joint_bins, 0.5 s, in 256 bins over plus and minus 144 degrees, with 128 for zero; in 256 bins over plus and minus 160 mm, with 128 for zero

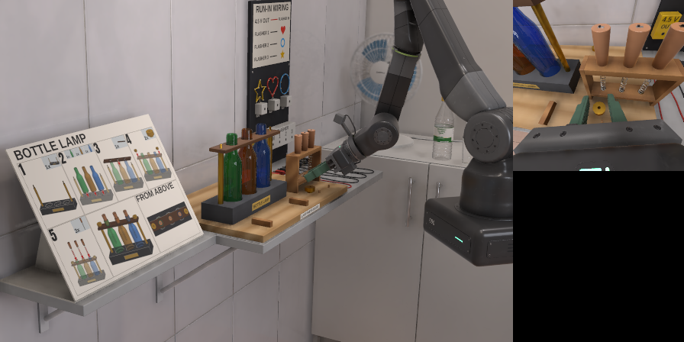R joints 62 45 119 143 41 11, 393 -326 67, 68 -44 -59, -54 -84 1, 33. Torso joints 470. Camera 1042 1489 586, -26 -93 -26, -97 26 2

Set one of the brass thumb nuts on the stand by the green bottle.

128 131 128 130 130 126 77 128
